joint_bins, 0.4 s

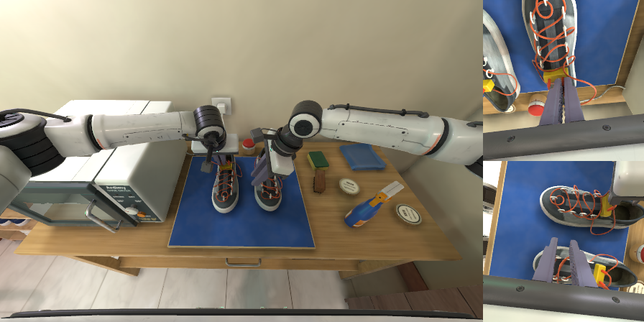R joints 83 35 -93 102 85 -65 -24, 467 -46 160, 9 33 -94, 99 2 10, 22. L joints 82 23 -95 92 -119 75 -104, 558 74 141, 38 0 -93, -3 100 -1, 5. Torso joints 361. Base. Head 0 49. Camera 148 0 608, 66 0 -75, 0 -100 0

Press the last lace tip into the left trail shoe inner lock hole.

128 128 128 128 128 128 128 43 128 128 128 128 128 128 128 0 128 128 128 128 128 128
